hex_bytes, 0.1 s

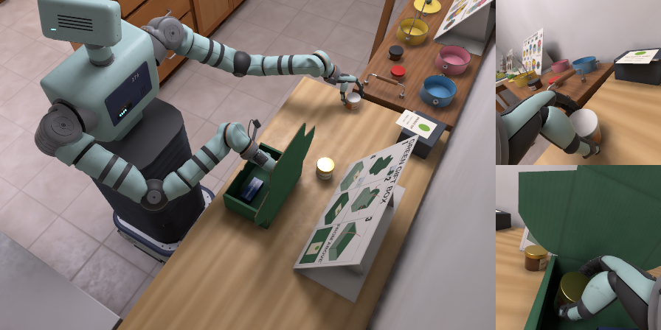R 57 1067 678, 48 86 17, 55 -14 -83, 52, tips 12 7 104, 17 72 105, 3 72 105. L 342 1092 998, 29 86 -42, -88 7 -47, 58, tips 13 -4 105, 17 -76 106, 3 -74 105. Base. Camera 1130, -4 84 55, 100 4 0

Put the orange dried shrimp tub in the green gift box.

7E27F78368008008008877FD7CD80680181A8018088158078018038078008008005E18017F180080080D800800814800800800800
